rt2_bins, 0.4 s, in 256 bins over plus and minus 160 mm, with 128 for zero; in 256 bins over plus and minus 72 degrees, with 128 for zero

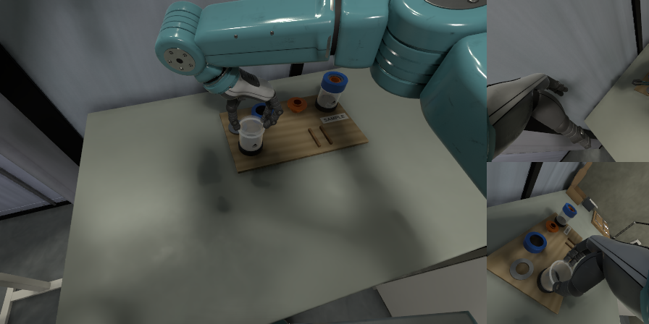R 519 -47 930, 0 0 -100, 18 -98 0, 47, tips 15 14 124, 21 76 125, 4 77 125. L 526 252 1264, 0 0 -100, -100 0 0, 96, tips 15 12 123, 21 -106 124, 4 -106 125. Camera 169 -5 1281, 57 -4 -82, -7 -100 0

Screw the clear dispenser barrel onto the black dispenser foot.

0 128 128 131 128 128 127 130 126 110 131 128 140 130 128 135 129 128 128 128 128 128 128 0 128 128 128 128 128 128 128 128 128
